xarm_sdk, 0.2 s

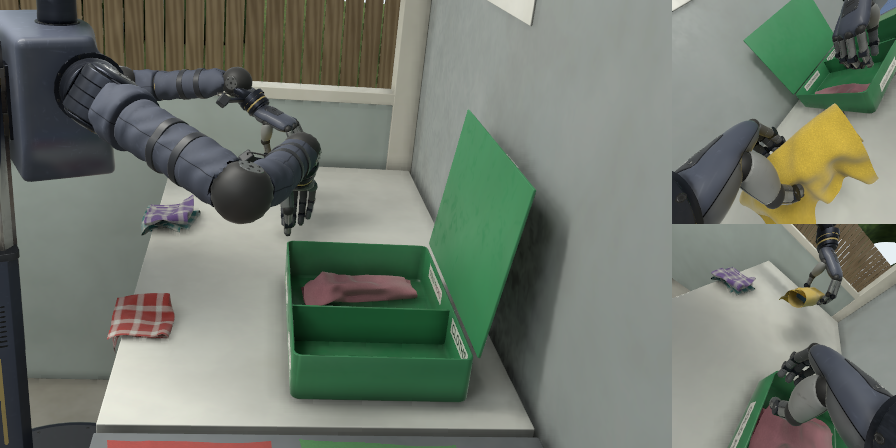R 448 -203 153, 0 0 -100, 45 90 0, 31, tips 15 24 124, 21 70 125, 4 69 125, -13 71 122, -27 72 109. L 582 79 185, 15 -21 -97, -55 80 -25, 49, tips 17 -8 124, 21 -72 125, 4 -72 125, -13 -70 122, -28 -68 109. Base. Camera -294 -1586 832, 49 78 -39, 86 -50 8
right.set_servo_cartesian([447.7, -203.4, 152.9, 179.9, 0.2, 153.5])
right.set_gripper_position(273)
right.move_thumb(15.1, 24.0, 124.1)
right.move_index(21.0, 70.1, 125.5)
right.move_middle(4.2, 69.4, 125.1)
right.move_ring(-12.9, 70.8, 122.0)
right.move_little(-27.5, 72.3, 109.5)
left.set_servo_cartesian([582.5, 79.2, 185.4, -165.3, 0.1, -145.4])
left.set_gripper_position(432)
left.move_thumb(17.4, -8.3, 124.3)
left.move_index(20.9, -72.4, 125.3)
left.move_middle(3.7, -71.9, 125.3)
left.move_ring(-12.7, -69.7, 121.9)
left.move_little(-27.8, -67.7, 109.1)
base.move(0.0, 0.0, 0.0)

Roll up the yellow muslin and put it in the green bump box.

right.set_servo_cartesian([447.6, -203.5, 152.8, 179.9, 0.1, 153.5])
right.set_gripper_position(272)
right.move_thumb(15.2, 24.6, 124.1)
right.move_index(20.6, 69.6, 125.1)
right.move_middle(4.3, 69.1, 125.1)
right.move_ring(-12.9, 70.9, 122.0)
right.move_little(-27.5, 72.1, 109.5)
left.set_servo_cartesian([614.7, 85.2, 190.3, -165.0, 0.0, -151.1])
left.set_gripper_position(303)
left.move_thumb(16.7, -33.8, 120.9)
left.move_index(20.3, -59.3, 122.3)
left.move_middle(4.2, -64.5, 123.3)
left.move_ring(-12.0, -66.1, 121.3)
left.move_little(-27.7, -67.0, 109.1)
base.move(-0.1, 0.0, 0.0)
